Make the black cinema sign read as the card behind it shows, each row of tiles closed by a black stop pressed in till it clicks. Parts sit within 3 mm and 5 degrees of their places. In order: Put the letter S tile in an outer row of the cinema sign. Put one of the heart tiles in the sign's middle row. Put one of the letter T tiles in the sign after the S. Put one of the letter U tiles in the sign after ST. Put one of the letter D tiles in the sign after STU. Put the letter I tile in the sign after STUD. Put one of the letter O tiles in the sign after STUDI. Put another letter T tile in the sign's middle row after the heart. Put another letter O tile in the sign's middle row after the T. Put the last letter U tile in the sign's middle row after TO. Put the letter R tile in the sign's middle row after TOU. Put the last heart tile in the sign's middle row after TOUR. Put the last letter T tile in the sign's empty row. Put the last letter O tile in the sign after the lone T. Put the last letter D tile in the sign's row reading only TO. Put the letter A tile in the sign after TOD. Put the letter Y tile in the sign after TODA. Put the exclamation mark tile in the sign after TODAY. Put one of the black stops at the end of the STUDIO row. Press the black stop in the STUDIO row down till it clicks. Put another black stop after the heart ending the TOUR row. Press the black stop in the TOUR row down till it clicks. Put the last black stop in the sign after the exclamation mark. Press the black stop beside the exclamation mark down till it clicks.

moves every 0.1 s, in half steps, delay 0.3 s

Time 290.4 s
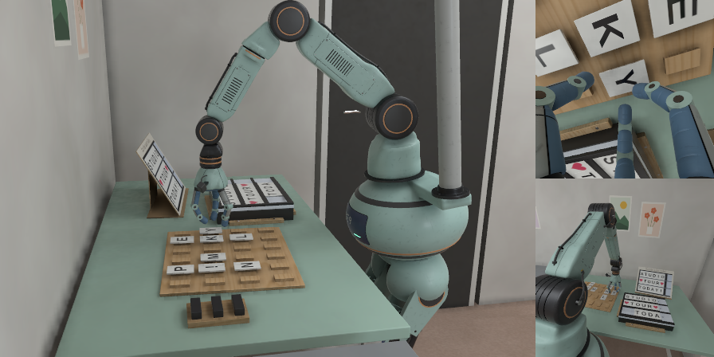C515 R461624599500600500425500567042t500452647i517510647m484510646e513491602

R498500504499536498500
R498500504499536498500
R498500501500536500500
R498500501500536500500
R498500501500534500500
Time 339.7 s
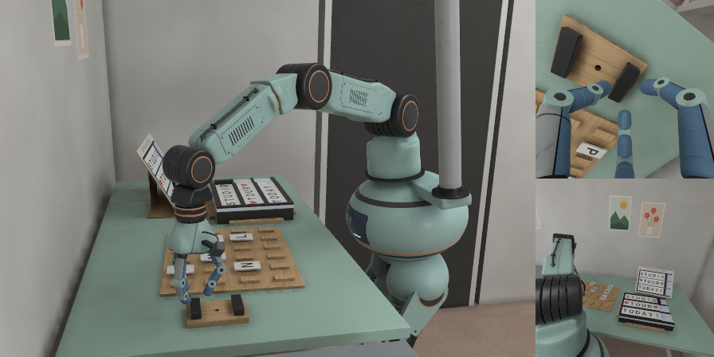C515 R464623486500600500402500482041t500473647i526514646m475515646e520527545

R497524499
R500520500
R500518500
R500510500
hold
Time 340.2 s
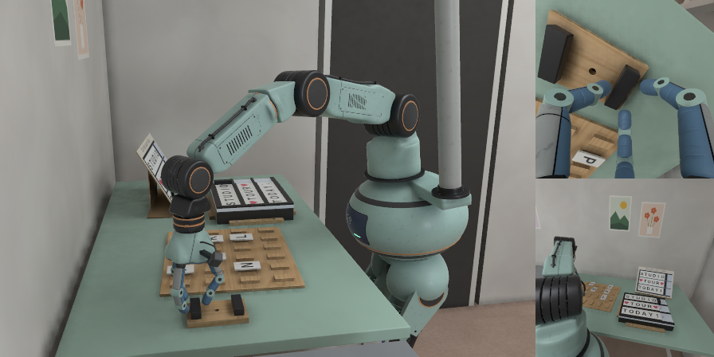C515 R463628486500600500401500483041t500473647i525514646m475515646e519531545

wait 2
Rt500504501i497498501m503498501
hold
Rt500504501
Rt500505500i496498500m503498500
Rt500506500i496498500m504498500
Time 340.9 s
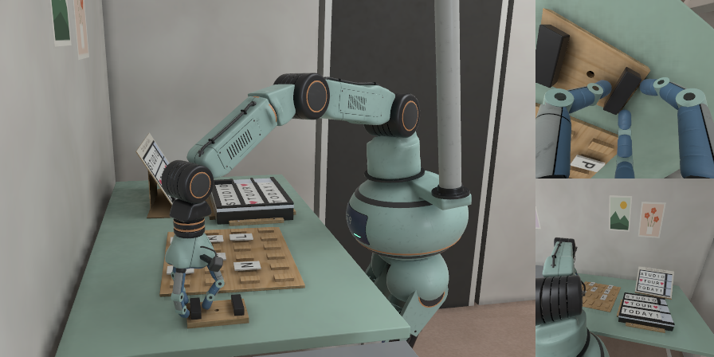C515 R463630486500600500401500483038t500475647i524514647m476514647e519532544

Rt500506500i496498500m504498500
Rt500506499i496498500
Rt500508498i496497499m504497500
Rt500511496i496496499
Rt500512495m503496499
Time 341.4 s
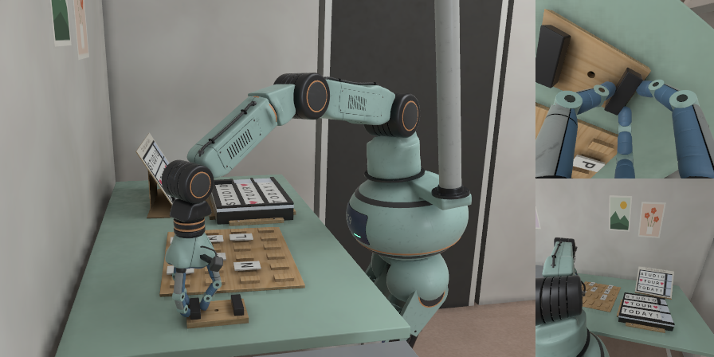C515 R464630486500600500401500483030t500479649i520512648m480513648e519532544

Rt500513494
R500502500
R500498500
R500484500
R500464500
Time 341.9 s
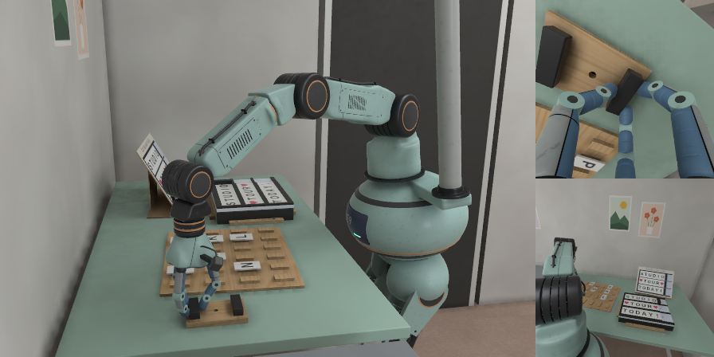C515 R464630486500600500401500483028t500482648i519514649m480514649e519532544

R502436506
R503416515
R503416541
R505434566500502500500
R506460565500512500500
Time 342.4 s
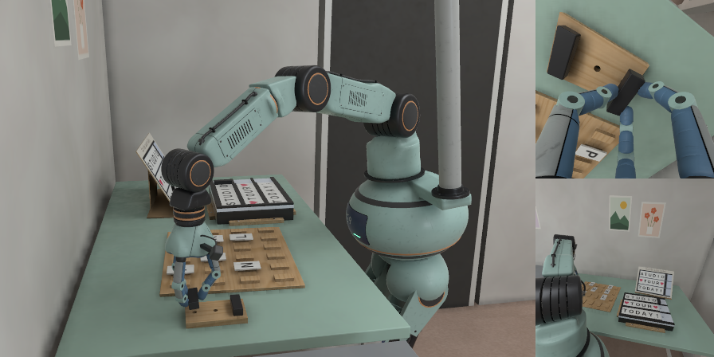C515 R464619487500600500401500483028t500483647i519514649m480514649e520522547

R505484556502524499500
R505498571502526499500
R508500593502526499500
R509498606502524499500
R508500609500524500500
